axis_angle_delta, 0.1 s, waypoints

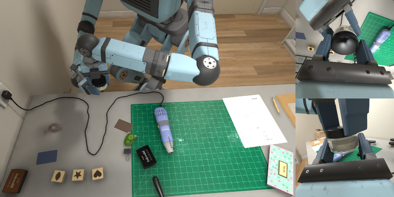R 583 210 209, -11 91 39, 99 12 0, 56. L 584 208 250, 0 0 -100, -78 63 0, 59. Camera 838 687 840, -44 -37 -82, -66 75 1

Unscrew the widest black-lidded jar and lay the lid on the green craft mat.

right position: 0.0 0.0 0.0; rotation: -0.01 -0.02 -1.00 5.1; gripper: 4.6
left position: 0.0 0.0 0.0; rotation: 0.00 0.00 1.00 36.8; gripper: 4.9
